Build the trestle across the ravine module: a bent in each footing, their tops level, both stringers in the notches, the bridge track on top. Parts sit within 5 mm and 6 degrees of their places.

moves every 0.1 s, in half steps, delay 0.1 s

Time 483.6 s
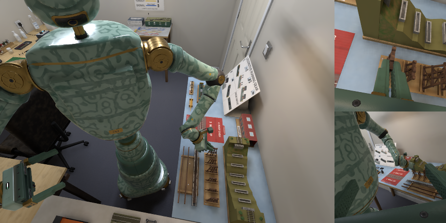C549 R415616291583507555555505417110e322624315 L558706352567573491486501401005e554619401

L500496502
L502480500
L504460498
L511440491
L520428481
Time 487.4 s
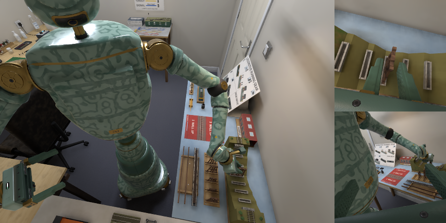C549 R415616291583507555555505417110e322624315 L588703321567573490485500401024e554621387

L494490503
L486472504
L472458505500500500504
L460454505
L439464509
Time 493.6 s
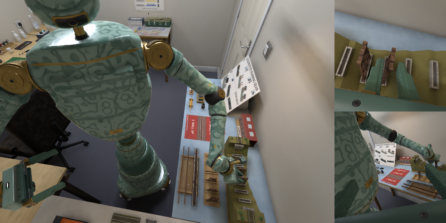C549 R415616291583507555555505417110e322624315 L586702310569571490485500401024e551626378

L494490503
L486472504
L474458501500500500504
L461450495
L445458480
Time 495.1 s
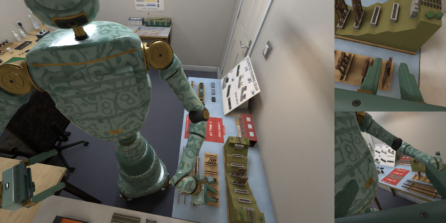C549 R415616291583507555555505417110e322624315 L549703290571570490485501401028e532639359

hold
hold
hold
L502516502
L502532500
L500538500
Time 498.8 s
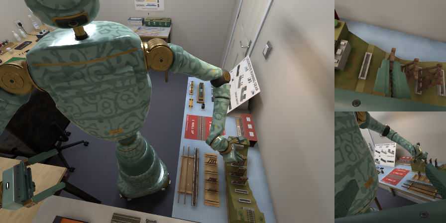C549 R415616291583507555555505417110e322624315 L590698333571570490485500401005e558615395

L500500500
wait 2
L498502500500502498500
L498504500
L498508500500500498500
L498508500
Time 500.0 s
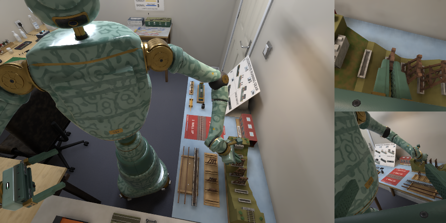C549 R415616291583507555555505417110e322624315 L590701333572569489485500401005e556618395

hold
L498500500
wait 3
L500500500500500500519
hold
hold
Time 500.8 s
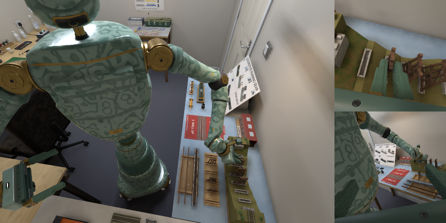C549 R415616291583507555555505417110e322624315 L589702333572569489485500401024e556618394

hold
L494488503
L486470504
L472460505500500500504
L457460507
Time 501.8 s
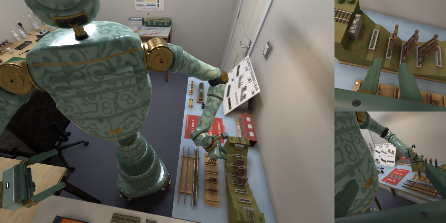C549 R415616291583507555555505417110e322624315 L569696337570570489485500401028e555619398

L445554511502500502500
L472542505500500502500
L490522503
L498506502
hold
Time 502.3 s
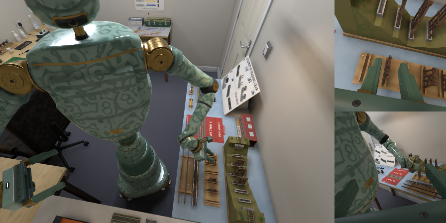C549 R415616291583507555555505417110e322624315 L557707339570571490486500401028e548629398

hold
L500516500
L500534500
L498540500
L498534500
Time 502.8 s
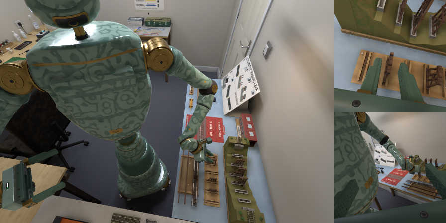C549 R415616291583507555555505417110e322624315 L557712339570571490486501401028e547631397

L498520500
hold
hold
L500498500500502500472
hold
hold
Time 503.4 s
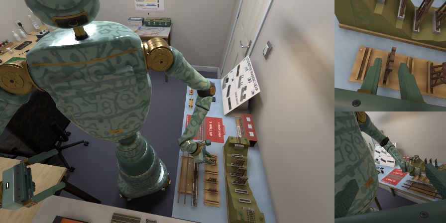C549 R415616291583507555555505417110e322624315 L556716339569571490485500401017e545633396

hold
L500496500
L502480500e512486501
L504458498
L512434486
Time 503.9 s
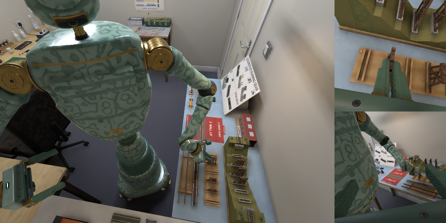C549 R415616291583507555555505417110e322624315 L557713339569571489485500401005e546632396

L521420471500498500500
L533418454
L543418440
L550426433
L552432427
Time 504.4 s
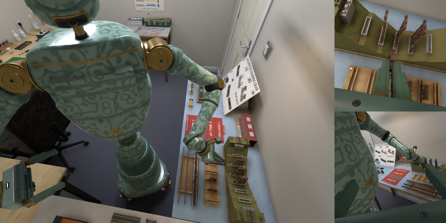C549 R415616291583507555555505417110e322624315 L564693328569572490485500401005e552624395

L555442423
L557452419
L560474414
L558500416
L546540432
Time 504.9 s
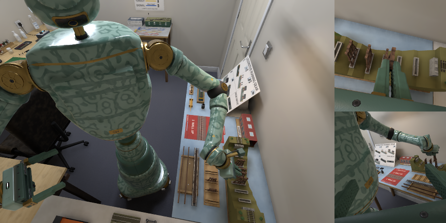C549 R415616291583507555555505417110e322624315 L579682307569572491486501401005e554622383

L531572454
L515574478
L503558494
L498534500
L498516502
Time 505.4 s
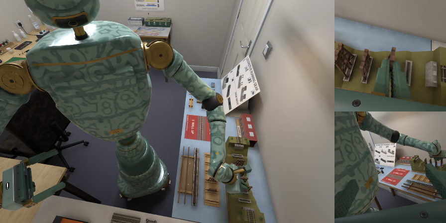C549 R415616291583507555555505417110e322624315 L585697299569571490485500401005e547628371

hold
hold
hold
L498504500
L498508500498502500500
L498510500
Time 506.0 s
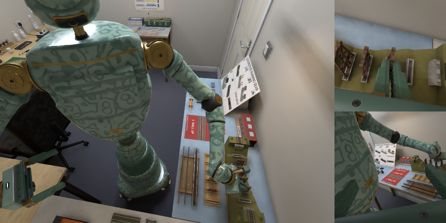C549 R415616291583507555555505417110e322624315 L584698299569571490485500401005e547629370

L500510500
L500510500
L500510500
L500512500
L498512500
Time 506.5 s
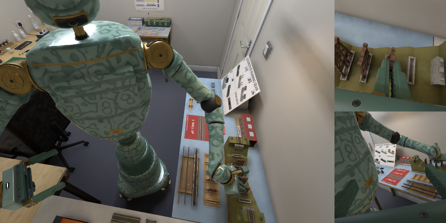C549 R415616291583507555555505417110e322624315 L585701299569571489484499401005e546630370

hold
hold
L500502500500500500519
hold
hold
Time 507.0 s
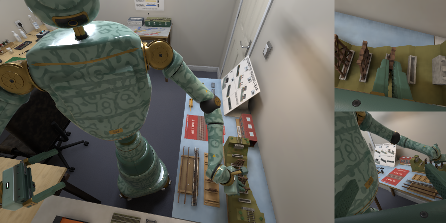C549 R415616291583507555555505417110e322624315 L584702299570571489485500401022e545630369

hold
L498496502
L492482503
L482468504500500500504
L475460507
L465464512
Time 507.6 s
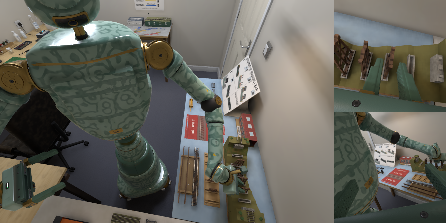C549 R415616291583507555555505417110e322624315 L583699299569571489484499401028e546630371

L446482523
L428506537502498502500
L417526544e487522526
L419536544
L423548544
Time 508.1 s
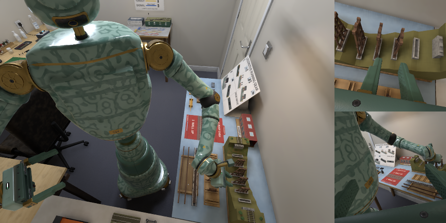C549 R415616291583507555555505417110e322624315 L568697306569572489485500401028e546632378

L432554540
L453552528
L474546515
L491528505
L496512502
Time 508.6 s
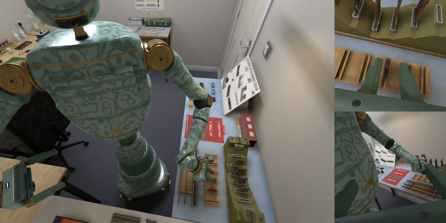C549 R415616291583507555555505417110e322624315 L553709314569572490485500401028e539639381

hold
hold
hold
L500516500
L502532502
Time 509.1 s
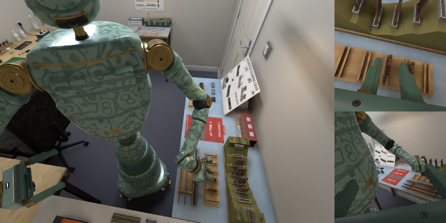C549 R415616291583507555555505417110e322624315 L553711314569572490485500401028e539639380

L500538500
L498532500
L498520500
L500506500
hold
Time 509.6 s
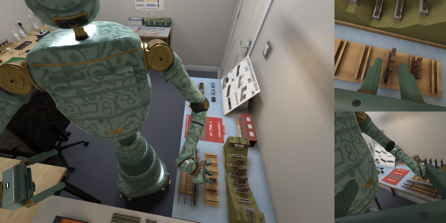C549 R415616291583507555555505417110e322624315 L553719315569572490485500401028e536641378

L500498500500500502472
hold
L500500500500500500500
hold
L500496502
L500480502
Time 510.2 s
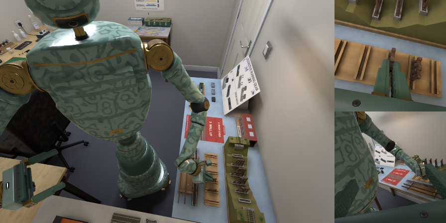C549 R415616291583507555555505417110e322624315 L553719314569572490485500401005e536641378

L502458502
L509436507
L518422514
L533414526
L549416536
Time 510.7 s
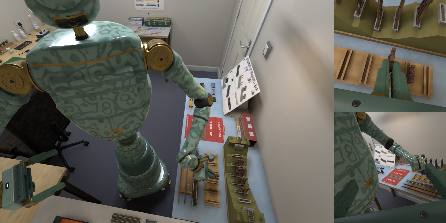C549 R415616291583507555555505417110e322624315 L555707316568572490485500401005e541637383

L562426547
L569438552
L575450557
L580460561
L582476565
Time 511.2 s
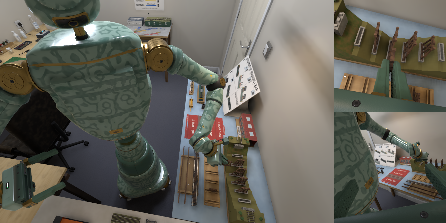C549 R415616291583507555555505417110e322624315 L570689328569572490485500401005e555620396

L580494565
L573522558
L558546547
L536556530
L512550513
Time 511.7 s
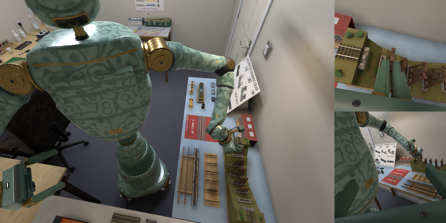C549 R415616291583507555555505417110e322624315 L590691343569572490485500401005e561604402

L500530502
L498510500
hold
hold
hold
L498504500
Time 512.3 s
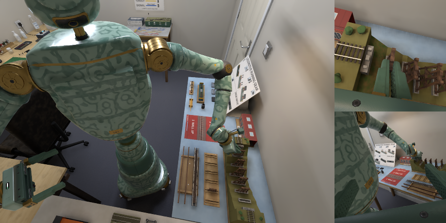C549 R415616291583507555555505417110e322624315 L591698344569572490485500401005e560608402

L498508500
L498510500
L500508500
L500510500
L500512500
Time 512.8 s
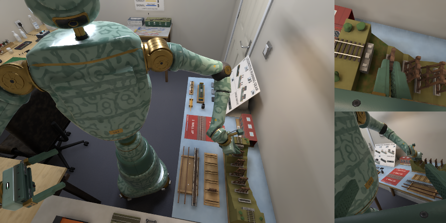C549 R415616291583507555555505417110e322624315 L591700344569572490485500401005e559610402

L498512500
L498510500
L500506500
hold
hold
hold
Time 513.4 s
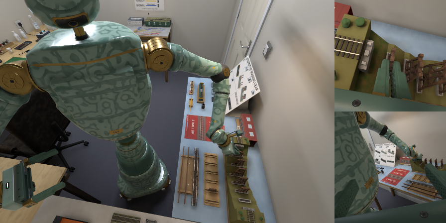C549 R415616291583507555555505417110e322624315 L591702344569572490485500401005e558612402

L500502502500500500519
hold
hold
hold
L494488501
L486472502
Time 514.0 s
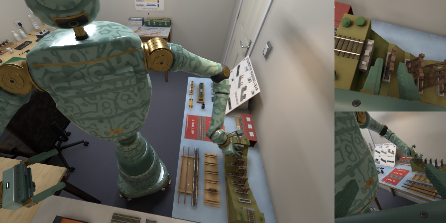C549 R415616291583507555555505417110e322624315 L591703344569572490485501401024e558613402

L476458499
L467450496
L455456477500500498504
L440470451e492528481
L431488430500500498500
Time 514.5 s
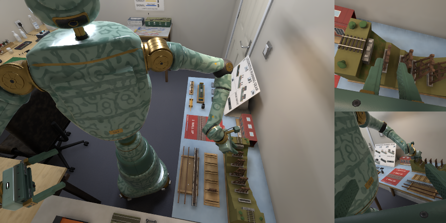C549 R415616291583507555555505417110e322624315 L584693343569572490485500401024e560607403

L430504418500500498500
L429518416500500496500
L433526415
L436534417
L440540421500500498500
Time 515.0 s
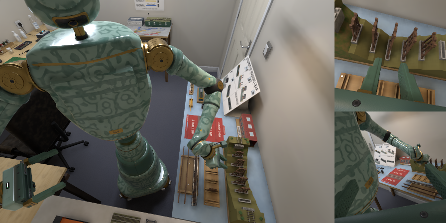C549 R415616291583507555555505417110e322624315 L566694323570570490485501401028e550628391

L445550424
L449562430498500498500
L461564446498500498500
L476558471
L491542489
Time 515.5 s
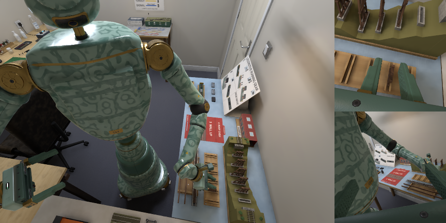C549 R415616291583507555555505417110e322624315 L552708304572569490486501401028e534642372

L498524498
hold
L500502502500502500500
L500500502
hold
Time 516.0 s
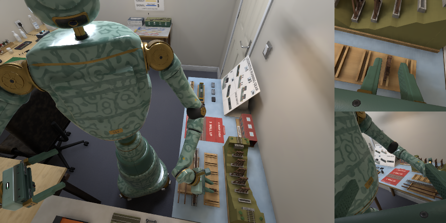C549 R415616291583507555555505417110e322624315 L551714302572569490485500401028e531643369

hold
L502516500
L502532500498498500500
L500538500
L498532500
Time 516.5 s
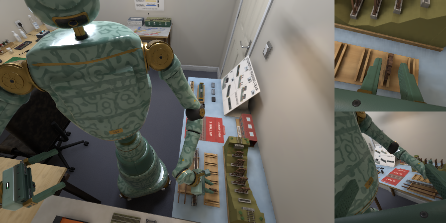C549 R415616291583507555555505417110e322624315 L551718302572569490486500401028e529643368

L500520500
hold
hold
hold
L500498502
L500498502500500500472
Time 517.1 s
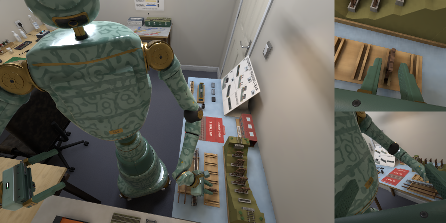C549 R415616291583507555555505417110e322624315 L551722302572569490486500401028e527644366

hold
hold
L500500500
L500490500
L500470500
L512448497
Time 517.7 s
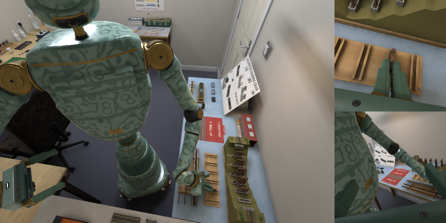C549 R415616291583507555555505417110e322624315 L551721302572569490486500401005e527644366

L527432489
L548424478e542470501
L563424472
L575430467
L580438464
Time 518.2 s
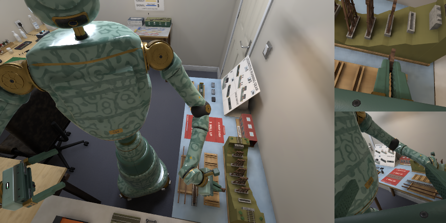C549 R415616291583507555555505417110e322624315 L560704298572569489486500401005e537638368

L584448462
L586462461500502500500
L571488469
L540518483
L513530492
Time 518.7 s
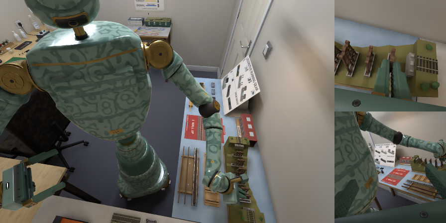C549 R415616291583507555555505417110e322624315 L581693288572569490486500401005e543630362

L500520498
hold
L498502502
hold
hold
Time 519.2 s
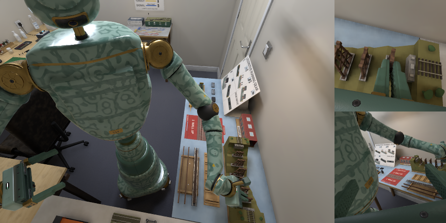C549 R415616291583507555555505417110e322624315 L583698287572569489485500401005e541631359

hold
L500504500502500498500
L502508500
L502510500
L500508500
L498510500
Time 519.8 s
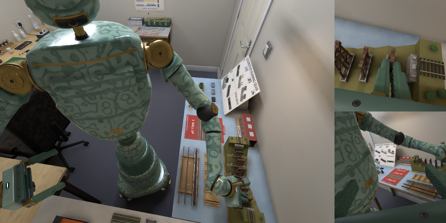C549 R415616291583507555555505417110e322624315 L583699287572568490485501401005e540631358

L500510500
L500512500
L500510500
L498506502
hold
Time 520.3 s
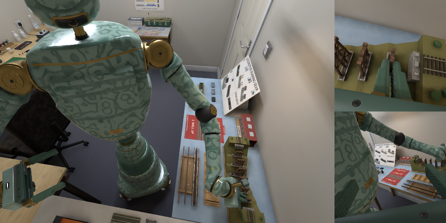C549 R415616291583507555555505417110e322624315 L583702287573568490485501401005e538632357

hold
L500504502500500502519
hold
L500502500
hold
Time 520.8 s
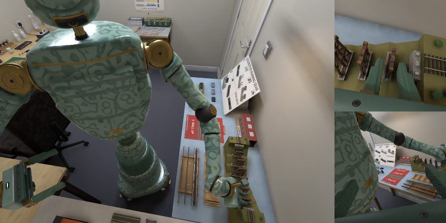C549 R415616291583507555555505417110e322624315 L583703287572568489485501401024e538632357

L498494500
L490480503
L480462504
L471454510502508504500
L466456516507518509500
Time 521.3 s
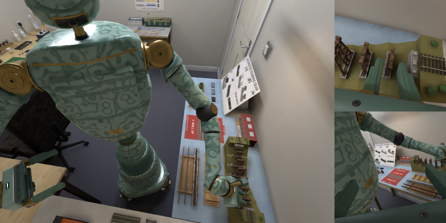C549 R415616291583507555555505417110e322624315 L582700287572568489485501401024e540631359

L462458521508526513500
L458462521508530515495
L456466523508532517500
L456466523508534515500
L456468523506534513500
